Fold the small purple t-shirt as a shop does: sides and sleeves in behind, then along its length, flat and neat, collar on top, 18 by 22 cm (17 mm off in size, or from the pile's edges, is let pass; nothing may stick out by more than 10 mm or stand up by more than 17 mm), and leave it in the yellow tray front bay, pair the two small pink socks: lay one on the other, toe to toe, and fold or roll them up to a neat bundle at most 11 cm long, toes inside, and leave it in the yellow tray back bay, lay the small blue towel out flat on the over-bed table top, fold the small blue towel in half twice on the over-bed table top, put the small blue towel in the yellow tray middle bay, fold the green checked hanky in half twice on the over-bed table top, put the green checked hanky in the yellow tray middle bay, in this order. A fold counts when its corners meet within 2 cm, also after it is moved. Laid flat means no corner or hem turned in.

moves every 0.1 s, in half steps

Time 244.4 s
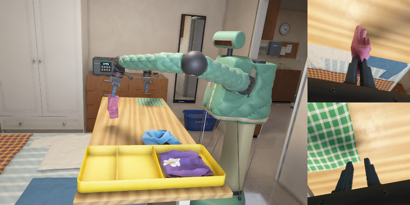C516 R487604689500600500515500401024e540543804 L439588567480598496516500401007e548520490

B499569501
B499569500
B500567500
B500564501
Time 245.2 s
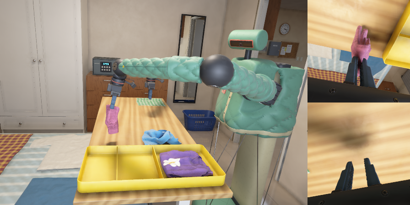C516 R497605634500600500515500401024e549543749 L448588512480598496516500401007e558520435

B500545500
B500541500
B500536500
B500530500
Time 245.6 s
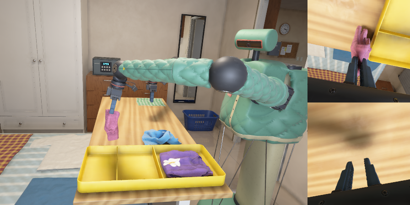C516 R500604616500600500515500401024e552543731 L451588494480598496516500401007e561520417

B500525500
B500519500
B500513500
B500507500
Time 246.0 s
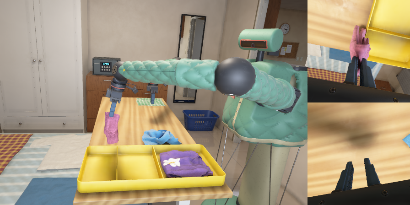C516 R501604607500600500515500401024e553543723 L452588485480598496516500401007e562520408

hold
hold
hold
hold
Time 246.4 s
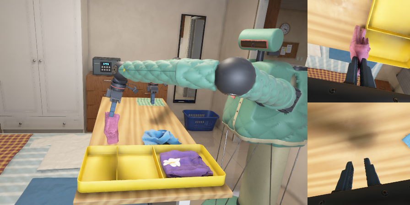C516 R501605607500600499516499401024e553543722 L452588485480598496516499401007e562520408

hold
hold
L503496492
L500494486
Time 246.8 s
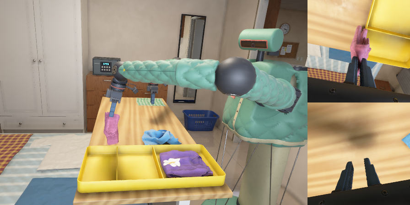C516 R501605607500600500516500401024e553543722 L452588485480598496516499401007e562520407

L499490474500500502500
L497488460500500504500
L497488442500500504500
L495490430501500506500e514510482
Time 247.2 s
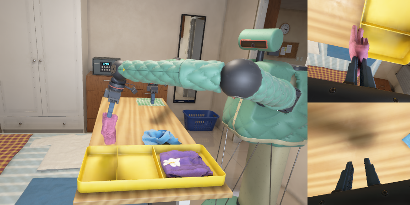C516 R501605607500600499515499401024e553543722 L451586476478597496516500401007e566521403

L495494426501500506500e518510480
L495494426499500506500e514514482
L497496426499500504500e518516480
L499500428499500504500e514518482
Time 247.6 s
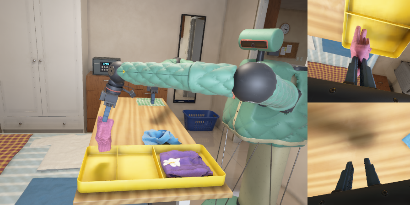C516 R501605607500600500515500401024e553543722 L450586461474597496516500401007e572523397

L500504423499500504500e518520480
L501510429500500504500e514524482
L502522433500500504500e512524484
L501534445
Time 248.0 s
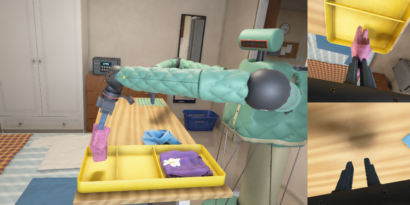C516 R501604607500600500515500401024e553543722 L449589446472596496515500401007e579526391

L501550462
L502560484496500500500
L500550502488500500500
L500530516480500499500e456496534
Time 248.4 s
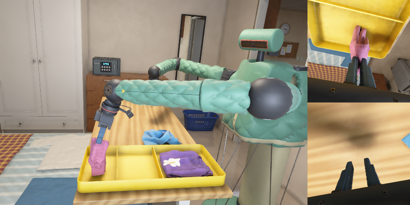C516 R501604607500600500515500401024e553543722 L449601441472596492515496401007e578531390

L498520529475500497500e447484545
L499522536475498497500
L496530547479498497500
L493534553488500498500
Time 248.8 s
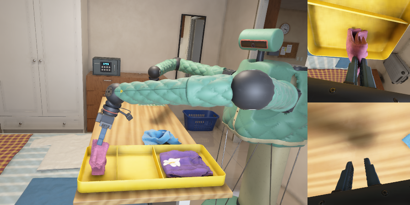C516 R501605607500600500515500401024e553543722 L448607448474593476516479403007e570528398

L493540557500500500500
L495540553512500502500e467532524
L497536543521500503500e481534510
L499528526525500505500
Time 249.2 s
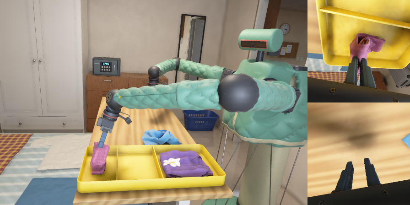C516 R501605607500600500516500401024e553543722 L446616460473595482516485402007e564532402

L502518514523500503500
L501512506516500502500
L500504502510500503500
L502502500508500503500
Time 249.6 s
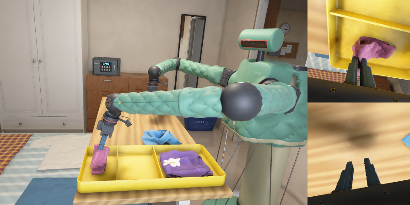C516 R501605607500600500515500401024e553543722 L446619462471596494516498401007e566537399

hold
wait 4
L502498498
hold
hold
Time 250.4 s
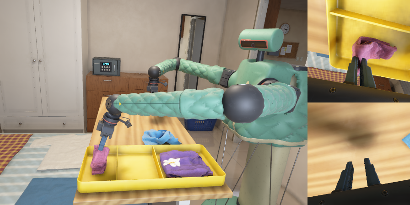C516 R501605607500600500515500401024e553543722 L446620462471596495516500401007e567538398

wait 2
L504498498502500500500
L504498498506500501500
L502500498510500501500
L502502498514500502500
